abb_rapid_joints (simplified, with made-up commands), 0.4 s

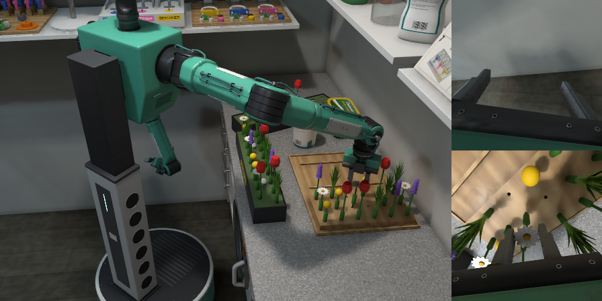R joints 67 110 -95 84 101 -65 -42, 243 -820 1039, -1 -1 -100, 22 -97 0, 37. L joints 33 4 -137 46 -140 90 -50, 330 286 587, 24 87 -44, 59 -49 -64, 110. Torso joints 799. Base. Camera -894 -1175 1939, 65 52 -56, 62 -79 -2
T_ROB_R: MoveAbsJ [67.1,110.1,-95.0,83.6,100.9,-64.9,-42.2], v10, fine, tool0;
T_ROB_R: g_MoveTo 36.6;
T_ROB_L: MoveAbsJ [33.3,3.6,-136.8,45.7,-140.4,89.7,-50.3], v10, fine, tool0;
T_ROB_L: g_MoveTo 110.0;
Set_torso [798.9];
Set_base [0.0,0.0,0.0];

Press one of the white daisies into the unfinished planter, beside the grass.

T_ROB_R: MoveAbsJ [67.9,113.8,-83.8,88.6,98.7,-76.5,-38.7], v300, fine, tool0;
T_ROB_R: g_MoveTo 26.8;
T_ROB_L: MoveAbsJ [33.4,3.7,-136.8,45.9,-140.4,89.8,-50.3], v10, fine, tool0;
